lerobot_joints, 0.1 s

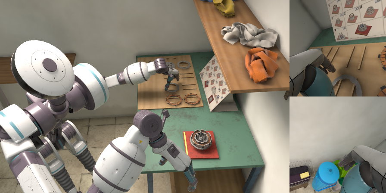R joints 108 14 -58 105 52 -114 70, 687 100 458, 0 0 -100, 100 0 0, 119, tips 21 -14 152, 30 130 154, 6 130 155. L joints -18 25 72 111 25 -82 42, 101 868 54, -1 -1 -100, -3 -100 1, 81, tips 21 11 153, 21 -126 154, 8 -54 93. Torso joints 474. Base. Camera 959 -336 1351, -50 52 -69, 75 66 -4
{"right_j1.pos": 108.3, "right_j2.pos": 14.4, "right_j3.pos": -58.2, "right_j4.pos": 104.8, "right_j5.pos": 51.7, "right_j6.pos": -113.6, "right_j7.pos": 70.2, "right_grip.pos": 100, "right_thumb_x.pos": 21.3, "right_thumb_y.pos": -13.6, "right_thumb_z.pos": 151.9, "right_index_x.pos": 29.9, "right_index_y.pos": 129.6, "right_index_z.pos": 153.6, "right_middle_x.pos": 5.8, "right_middle_y.pos": 130.3, "right_middle_z.pos": 154.5, "left_j1.pos": -18.2, "left_j2.pos": 24.5, "left_j3.pos": 71.5, "left_j4.pos": 111.3, "left_j5.pos": 25.2, "left_j6.pos": -82.3, "left_j7.pos": 42.2, "left_grip.pos": 68, "left_thumb_x.pos": 21.3, "left_thumb_y.pos": 11.4, "left_thumb_z.pos": 152.6, "left_index_x.pos": 21.2, "left_index_y.pos": -125.9, "left_index_z.pos": 153.9, "left_middle_x.pos": 8.4, "left_middle_y.pos": -54.5, "left_middle_z.pos": 92.9, "t1.pos": 473.8, "forward.pos": 0.0, "left.pos": 0.0, "turn_left.pos": 0.0}

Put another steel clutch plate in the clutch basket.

{"right_j1.pos": 108.3, "right_j2.pos": 14.4, "right_j3.pos": -58.2, "right_j4.pos": 104.8, "right_j5.pos": 51.7, "right_j6.pos": -113.6, "right_j7.pos": 70.2, "right_grip.pos": 100, "right_thumb_x.pos": 21.2, "right_thumb_y.pos": -13.5, "right_thumb_z.pos": 151.9, "right_index_x.pos": 30.0, "right_index_y.pos": 129.5, "right_index_z.pos": 153.6, "right_middle_x.pos": 5.7, "right_middle_y.pos": 130.2, "right_middle_z.pos": 154.5, "left_j1.pos": -17.8, "left_j2.pos": 23.5, "left_j3.pos": 70.9, "left_j4.pos": 111.3, "left_j5.pos": 24.0, "left_j6.pos": -80.6, "left_j7.pos": 42.3, "left_grip.pos": 68, "left_thumb_x.pos": 20.9, "left_thumb_y.pos": 10.6, "left_thumb_z.pos": 152.7, "left_index_x.pos": 21.1, "left_index_y.pos": -127.4, "left_index_z.pos": 154.0, "left_middle_x.pos": 8.4, "left_middle_y.pos": -54.3, "left_middle_z.pos": 92.3, "t1.pos": 473.8, "forward.pos": 0.1, "left.pos": -0.1, "turn_left.pos": 0.0}
